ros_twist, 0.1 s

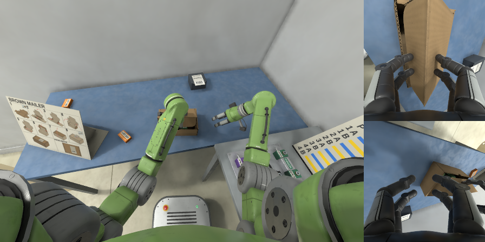R 515 -217 138, 20 49 -85, -43 82 38, 33, tips 19 -25 146, 18 24 147, -18 25 146, -18 -25 147. L 541 6 141, 41 -1 -91, 91 -2 41, 44, tips 18 30 146, 18 -30 147, -18 -30 147, -18 30 147. Base. Head -2 56. Camera 103 -3 767, 56 -2 -83, -3 -100 0

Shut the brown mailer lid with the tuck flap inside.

right_twist: {linear: {x: 0.018, y: -0.057, z: 0.016}, angular: {x: 0.37, y: 0.21, z: -0.63}}
right_gripper: {position: 0.033}
right_thumb: {thumb_x: 0.000, thumb_y: 0.000, thumb_z: 0.000}
right_index: {index_x: 0.000, index_y: 0.000, index_z: 0.000}
right_middle: {middle_x: 0.000, middle_y: 0.000, middle_z: 0.000}
right_ring: {ring_x: 0.000, ring_y: 0.000, ring_z: 0.000}
left_twist: {linear: {x: -0.018, y: -0.001, z: -0.048}, angular: {x: -0.01, y: -0.44, z: 0.00}}
left_gripper: {position: 0.040}
left_thumb: {thumb_x: 0.000, thumb_y: 0.000, thumb_z: 0.000}
left_index: {index_x: 0.000, index_y: 0.000, index_z: 0.000}
left_middle: {middle_x: 0.000, middle_y: 0.000, middle_z: 0.000}
left_ring: {ring_x: 0.000, ring_y: 0.000, ring_z: 0.000}
cmd_vel: {linear: {x: 0.000, y: 0.000}, angular: {z: 0.00}}
head: {pan: 0.00, tilt: 0.00}
